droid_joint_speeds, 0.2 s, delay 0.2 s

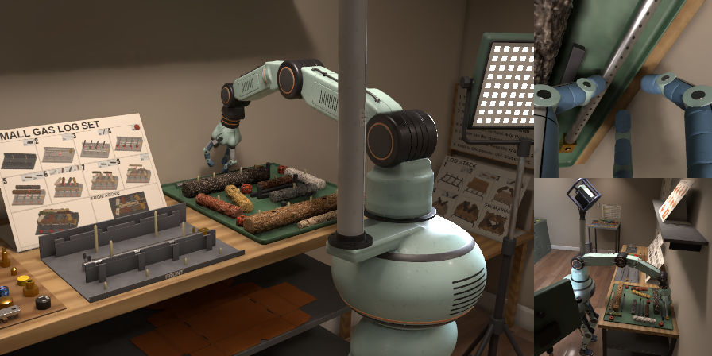R joints 7 68 40 4 49 -8, 768 -84 57, 31 0 -95, 95 -1 31, 41, tips 0 -28 146, 25 14 147, -25 14 147. Torso joints 317. Base. Camera -848 1095 636, 73 -62 -30, -64 -77 3

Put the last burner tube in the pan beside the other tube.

[-0.02, -0.03, 0.16, -0.06, -0.19, 0.08, 0.72, 0.000, 0.000, 0.000, 0.000, 0.000, 0.000, 0.000, 0.000, 0.000, 0.000, 0.000, 0.000, 0.00]
